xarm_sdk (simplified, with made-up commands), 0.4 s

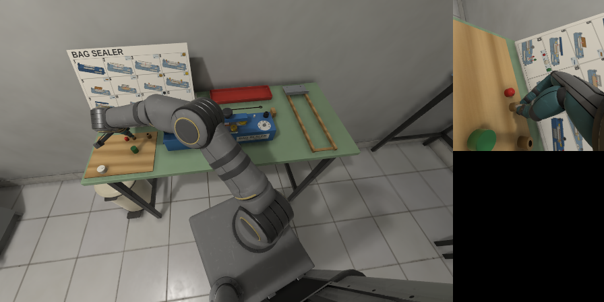R 567 290 818, 4 -20 -98, 98 21 0, 0, tips 13 28 105, 14 42 105, 5 36 59. Base. Head -25 57. Camera 4 130 1374, 49 -23 -84, -42 -91 0
arm.set_servo_cartesian([567.3, 290.3, 817.6, -180.0, 11.9, 102.4])
arm.set_gripper_position(0)
arm.move_thumb(12.6, 27.8, 104.8)
arm.move_index(14.2, 42.0, 105.1)
arm.move_middle(4.9, 36.4, 59.2)
base.move(0.0, 0.0, 0.0)
head.move(-25.0, 57.1)

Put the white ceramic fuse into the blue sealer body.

arm.set_servo_cartesian([563.4, 277.8, 856.5, -180.0, 11.8, 102.4])
arm.move_thumb(13.5, 33.7, 103.2)
arm.move_index(14.6, 39.9, 104.2)
arm.move_middle(4.9, 36.4, 59.0)
base.move(0.1, 0.0, 0.0)
